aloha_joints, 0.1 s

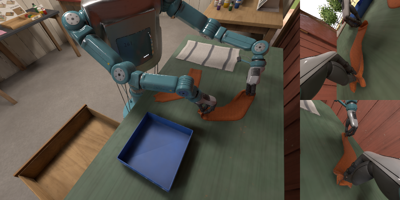R joints 60 -15 -46 44 38 -53 -16, 576 141 836, 3 5 -100, 57 82 6, 0, tips 15 37 124, 22 44 123, 5 47 125. L joints 51 40 -23 50 82 -63 -82, 618 409 837, 27 5 -96, -54 84 -11, 0, tips 14 -36 125, 23 -47 125, 3 -48 126. Torso joints 298. Base. Camera 818 -243 1437, -59 24 -77, 48 87 -10
[0.892, 0.692, -0.395, 0.873, 1.432, -1.104, -1.423, 0.00, 0.014, -0.036, 0.125, 0.023, -0.047, 0.125, 0.003, -0.048, 0.126, 1.050, -0.267, -0.805, 0.768, 0.657, -0.926, -0.278, 0.00, 0.015, 0.037, 0.124, 0.022, 0.044, 0.123, 0.005, 0.047, 0.125, 0.298, 0.000, 0.000, 0.000]

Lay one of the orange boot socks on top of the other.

[0.854, 0.723, -0.387, 0.960, 1.432, -1.108, -1.356, 0.00, 0.017, -0.055, 0.118, 0.019, -0.037, 0.120, 0.004, -0.042, 0.123, 1.048, -0.228, -0.848, 0.847, 0.682, -0.957, -0.238, 0.00, 0.017, 0.054, 0.118, 0.019, 0.037, 0.120, 0.005, 0.042, 0.122, 0.297, 0.000, 0.000, 0.000]
